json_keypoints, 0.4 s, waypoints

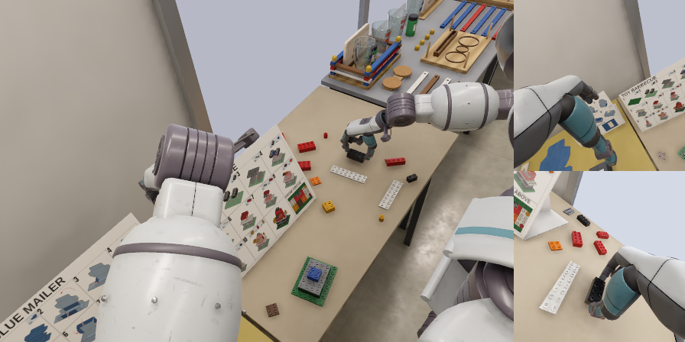R 545 -378 45, 1 0 -100, 100 6 1, 35, tips 21 19 153, 21 97 154, 9 54 86. L 521 328 506, 0 0 -100, -100 0 0, 119, tips 22 14 152, 30 -130 154, 6 -130 154. Base. Camera 109 517 1052, 50 -46 -74, -76 -64 -12
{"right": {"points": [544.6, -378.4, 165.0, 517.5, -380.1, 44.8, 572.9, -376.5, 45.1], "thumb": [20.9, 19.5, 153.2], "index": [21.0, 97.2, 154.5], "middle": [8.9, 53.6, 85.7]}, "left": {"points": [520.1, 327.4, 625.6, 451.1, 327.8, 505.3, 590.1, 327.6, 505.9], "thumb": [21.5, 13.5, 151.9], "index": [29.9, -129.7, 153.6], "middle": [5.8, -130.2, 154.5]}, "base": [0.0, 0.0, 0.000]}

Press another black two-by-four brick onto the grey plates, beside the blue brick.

{"right": {"points": [514.4, -275.7, 212.5, 494.3, -278.3, 92.5, 535.0, -274.2, 92.5], "thumb": [22.3, 39.3, 150.1], "index": [23.4, 78.3, 151.6], "middle": [8.9, 53.5, 80.0]}, "left": {"points": [519.9, 327.8, 625.6, 450.9, 328.3, 505.3, 589.9, 328.1, 505.9]}, "base": [-0.1, 0.0, 0.000]}
